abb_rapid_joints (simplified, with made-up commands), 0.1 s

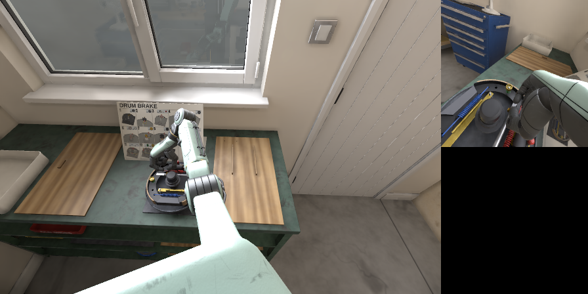R joints -86 51 46 38 -103 -63, -5 623 96, -4 -33 -94, -95 30 -6, 2, tips 22 40 128, 24 70 130, 8 52 89, -14 48 80. Torso joints 625. Base. Head 70 48. Camera 57 75 804, 23 63 -74, 94 -34 0
MoveAbsJ [-86.0,50.6,46.1,37.8,-102.7,-63.1], v10, fine, tool0;
g_MoveTo 2.2;
Set_thumb [22.2,39.9,128.1];
Set_index [24.3,70.0,130.0];
Set_middle [8.2,52.5,89.3];
Set_ring [-13.7,48.4,79.8];
Set_torso [625.0];
Set_base [0.0,0.0,0.0];
Set_head [70.0,48.0];

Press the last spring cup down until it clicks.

MoveAbsJ [-86.0,50.1,44.9,37.5,-100.9,-64.3], v150, fine, tool0;
g_MoveTo 1.9;
Set_thumb [22.2,40.4,128.9];
Set_index [24.1,72.1,130.5];
Set_middle [7.7,52.5,89.7];
Set_ring [-13.7,48.5,79.6];
Set_base [0.2,0.0,0.0];
